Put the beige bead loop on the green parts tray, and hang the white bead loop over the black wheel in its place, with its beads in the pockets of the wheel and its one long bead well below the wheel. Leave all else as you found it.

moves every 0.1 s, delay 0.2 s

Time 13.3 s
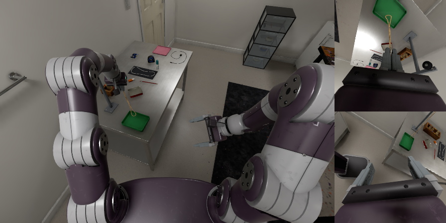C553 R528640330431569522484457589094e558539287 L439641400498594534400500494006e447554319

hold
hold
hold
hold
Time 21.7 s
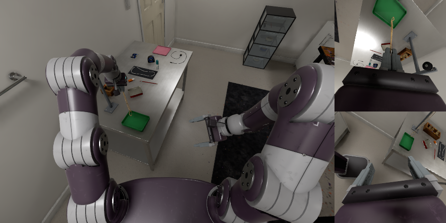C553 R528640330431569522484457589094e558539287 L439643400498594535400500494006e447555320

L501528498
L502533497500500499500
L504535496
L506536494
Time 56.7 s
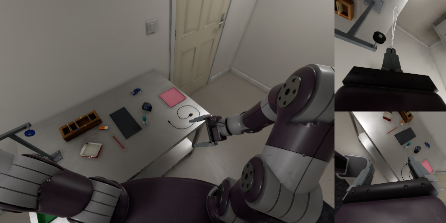C553 R526642330431569520483457588094e557541287 L307639301465592520451500413001e392563275

hold
hold
hold
hold
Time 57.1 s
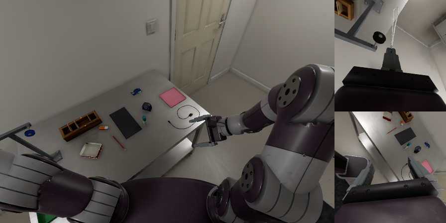C553 R526642330431569520483457588094e557541287 L307639301465592520451500413001e392563275

hold
hold
hold
hold
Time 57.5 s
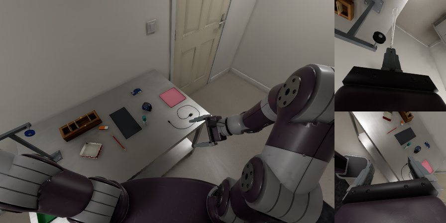C553 R526642330431569520483457588094e557541287 L307639301465592520451500413001e392563275

hold
hold
hold
hold
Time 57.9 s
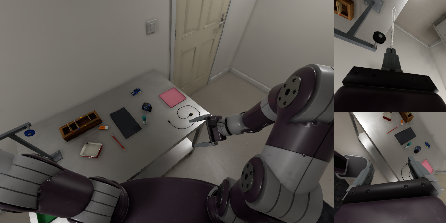C553 R526642330431569520483457588094e557541287 L307639301465592520451500413001e392563275

hold
hold
hold
hold
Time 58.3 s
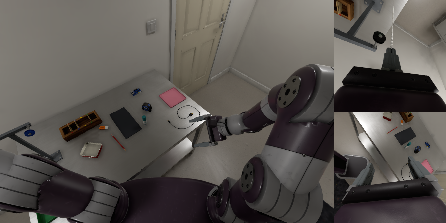C553 R526642330431569520483457588094e557541287 L307639301465592520451500413001e392563275

hold
hold
hold
hold
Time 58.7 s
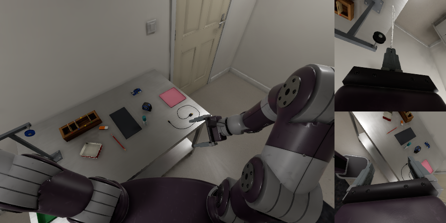C553 R526642330431569520483457588094e557541287 L307639301465592520451500413001e392563275

hold
hold
hold
hold
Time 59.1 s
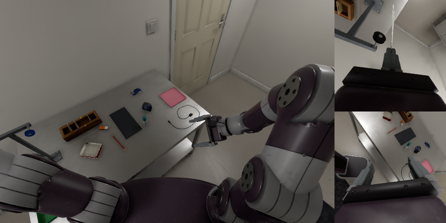C553 R526642330431569520483457588094e557541287 L307639301465592520451500413001e392563275

hold
hold
hold
hold
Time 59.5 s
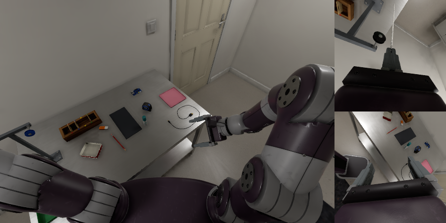C553 R526642330431569520483457588094e557541287 L307639301465592520451500413001e392563275

hold
hold
hold
hold
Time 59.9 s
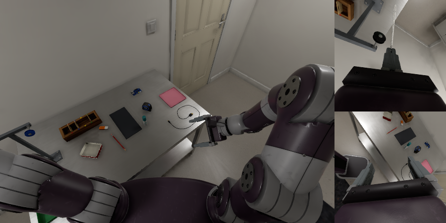C553 R526642330431569520483457588094e557541287 L307639301465592520451500413001e392563275

hold
hold
hold
hold
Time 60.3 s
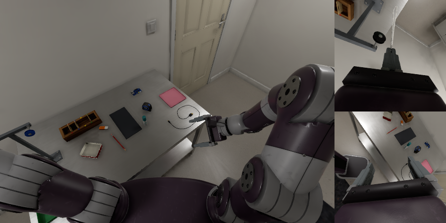C553 R526642330431569520483457588094e557541287 L307639301465592520451500413001e392563275

hold
hold
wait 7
L502499500
hold
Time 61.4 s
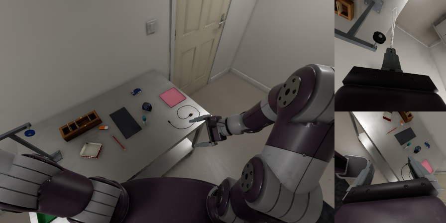C553 R526642330431569520483457588094e557541287 L307639301465592520451500413001e392563275

L502498501
L502498502
L503498502
L503499502
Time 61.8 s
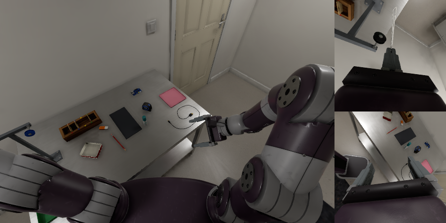C553 R526642330431569520483457588094e557541287 L307639302465592520451500413001e392563275

L503499502
L503499502
L503498503
L504498503
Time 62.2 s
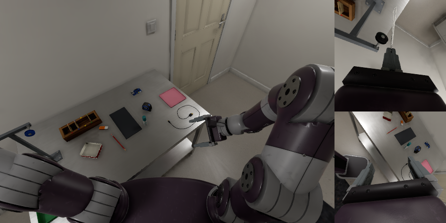C553 R526642330431569520483457588094e557541287 L308639303465592520451500413001e392563276

L506499504
L507499505
L509499505
L511499504
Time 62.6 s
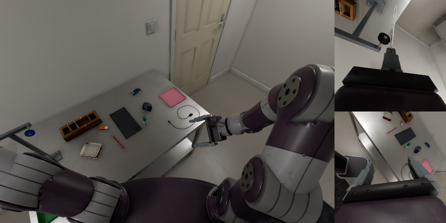C553 R526642330431569520483457588094e557541287 L309639304465592520451500413001e394562277

L512499504501499501500
L512500504501497500500
L512500504500494500500
L511500505500492500500
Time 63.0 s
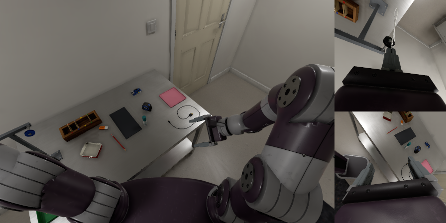C553 R526642330431569520483457588094e557541287 L313639307464591520453500412001e397559277

L509500506500489500500
L507500506500486500500
L505500506500484500500
L503501506500484499500
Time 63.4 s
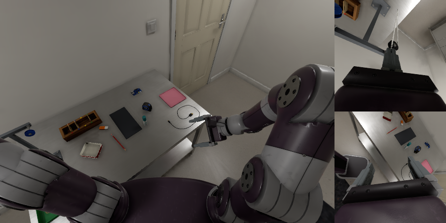C553 R526642330431569520483457588094e557541287 L317640309462591516463500407001e399557279

L500501504500487499500
L498501503500490500500
L499501500500493500500
hold
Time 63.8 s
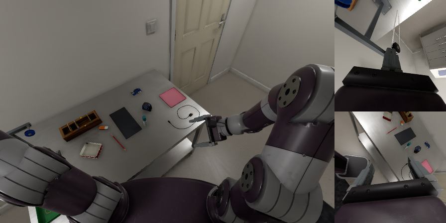C553 R526642330431569520483457588094e557541287 L317640311460591506485500401001e399559284

hold
hold
hold
hold
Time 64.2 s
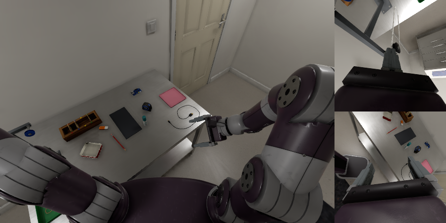C553 R526642330431569520483457588094e557541287 L317641311460591504490500401001e399559284

hold
hold
hold
hold
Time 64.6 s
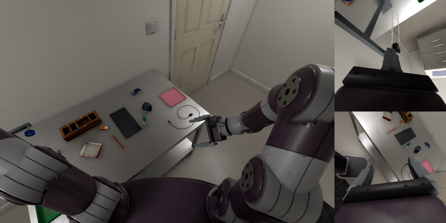C553 R526642330431569520483457588094e557541287 L316641311460591504489500401001e399559284

hold
hold
hold
hold
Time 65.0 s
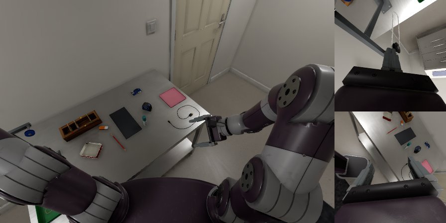C553 R526642330431569520483457588094e557541287 L316641311460591504489500401001e399559284

hold
hold
hold
hold
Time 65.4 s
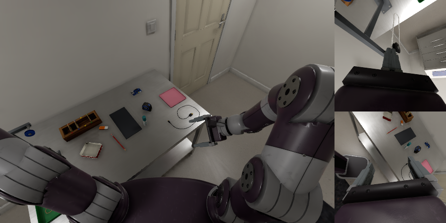C553 R526642330431569520483457588094e557541287 L316641311460591504489500401001e399559284

hold
hold
hold
hold
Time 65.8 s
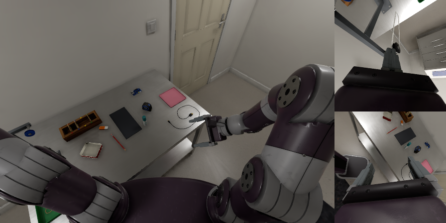C553 R526642330431569520483457588094e557541287 L316641311460591504489500401001e399559284

hold
hold
hold
hold
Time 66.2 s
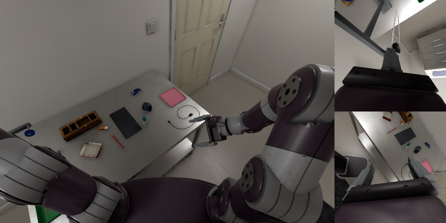C553 R526642330431569520483457588094e557541287 L316641311460591504489500401001e399559284

hold
hold
hold
hold
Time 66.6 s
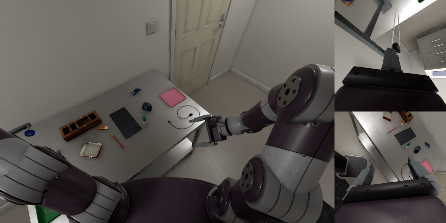C553 R526642330431569520483457588094e557541287 L316641311460591504489500401001e399559284

hold
hold
hold
hold
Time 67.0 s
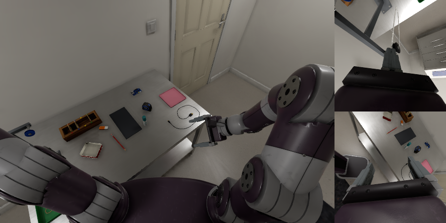C553 R526642330431569520483457588094e557541287 L316641311460591504489500401001e399559284

hold
hold
hold
hold
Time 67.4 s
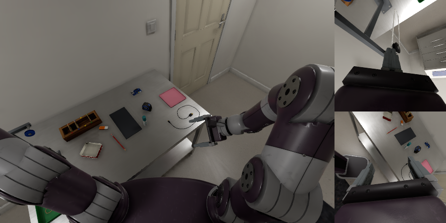C553 R526642330431569520483457588094e557541287 L316641311460591504489500401001e399559284

hold
hold
hold
hold
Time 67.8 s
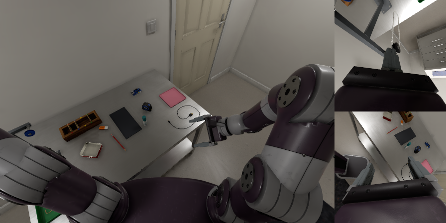C553 R526642330431569520483457588094e557541287 L316641311460591504489500401001e399559284

hold
hold
hold
hold
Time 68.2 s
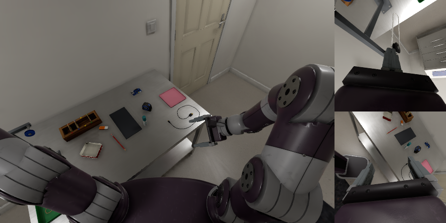C553 R526642330431569520483457588094e557541287 L316641311460591504489500401001e399559284

hold
hold
L501499500500500500513
hold
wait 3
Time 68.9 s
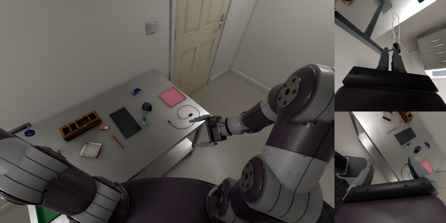C553 R526642330431569520483457588094e557541287 L316641311460592504489500401014e399560284

hold
L501498499
L502496499
L504493499
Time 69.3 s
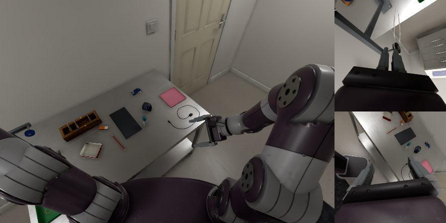C553 R526642330431569520483457588094e557541287 L316641311460592504489500401014e399560284

L509488497
L515484495500502501540
L522479490500504501540
L528476485500507500540
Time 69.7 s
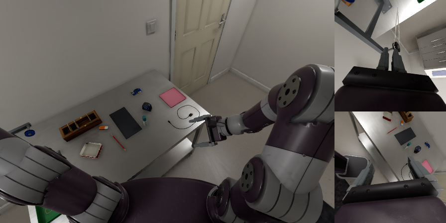C553 R526642330431569520483457588094e557541287 L318638311460591504489500401015e402556283

L531476481500508499526
L530478481500508499500
L523483485500506499500
L515489490500504499500
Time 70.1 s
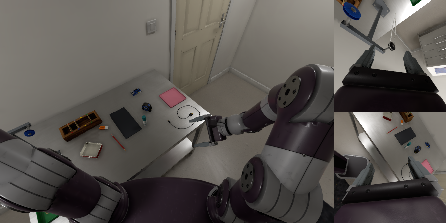C553 R526642330431569520483457588094e557541287 L329628305459591509479500402080e414546276

L508495495
hold
hold
hold
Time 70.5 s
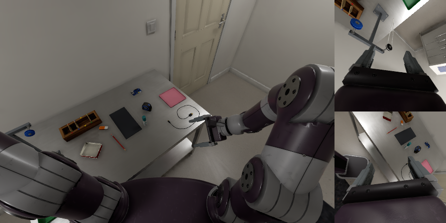C553 R526642330431569520483457588094e556541288 L335624302460591511474501403080e418543274

hold
hold
hold
hold
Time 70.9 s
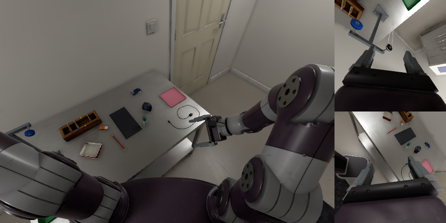C553 R526642330431569520483457588094e557541287 L335625302461591511474500403080e418543274

hold
hold
hold
hold
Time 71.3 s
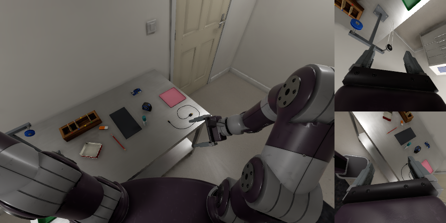C553 R526642330431569520483457588094e557541287 L335625302461591511474500403080e418543274

hold
hold
hold
hold
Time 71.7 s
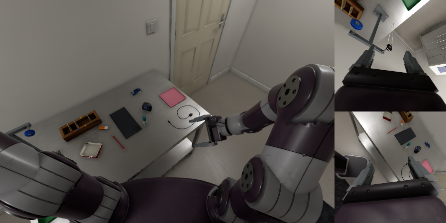C553 R526642330431569520483457588094e557541287 L335625302461591511474500403080e418543274

done
